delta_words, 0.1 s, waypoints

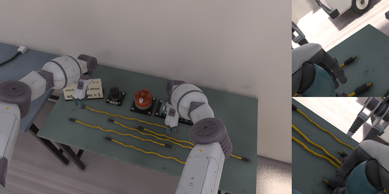R 126 1128 551, 0 100 -1, -28 -1 -96, 6, tips 21 42 153, 34 69 155, 10 67 155. L -384 1085 704, -1 100 -1, 29 1 96, 20, tips 22 -38 154, 34 -78 155, 9 -78 155. Camera 1149, -1 83 56, 100 2 0

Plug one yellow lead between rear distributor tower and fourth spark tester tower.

R right 1 down 2 tipaway 0 close 6t503526491i497486495m498486493 L left 20 down 23 away 8 tipleft 1 open 1t500501500i501499500m500500500
